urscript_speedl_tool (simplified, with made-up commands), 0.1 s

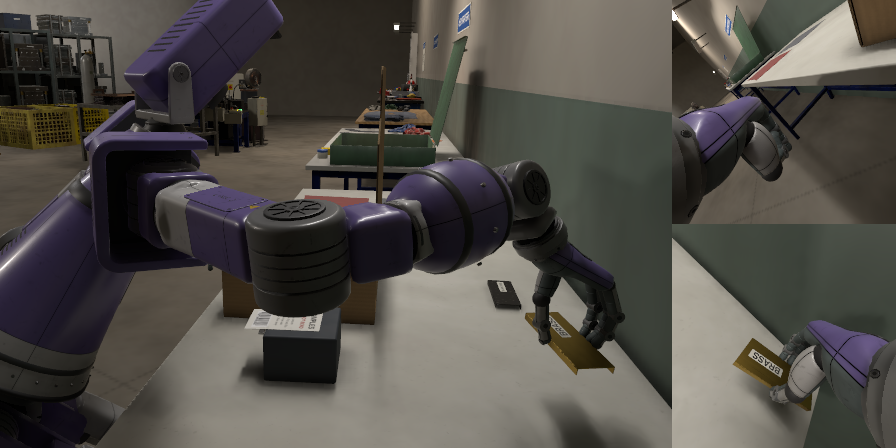R 312 328 706, 1 100 0, 99 -1 15, 45, tips 15 16 124, 22 75 126, 4 75 125, -12 72 122. L -329 499 1453, 13 97 21, -50 25 -83, 0, tips 21 -44 80, 18 -48 125, 6 -44 75, -10 -40 66. Base. Camera 1251, 0 25 97, 100 -1 0

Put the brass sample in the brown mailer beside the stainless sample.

right: speedl(in_tool([0.062, -0.118, -0.047, 0.01, -0.02, -0.15]), a=5)
right: rq_move(175)
right: set_thumb([0.000, 0.000, 0.000])
right: set_index([0.000, 0.000, 0.000])
right: set_middle([0.000, 0.000, 0.000])
right: set_ring([0.000, 0.000, 0.000])
left: speedl(in_tool([0.000, 0.000, 0.000, 0.00, 0.00, 0.00]), a=5)
left: rq_move(255)
left: set_thumb([0.000, 0.000, 0.000])
left: set_index([0.000, 0.000, 0.000])
left: set_middle([0.000, 0.000, 0.000])
left: set_ring([0.000, 0.000, 0.000])
set_base([0.000, 0.000, 0.00])
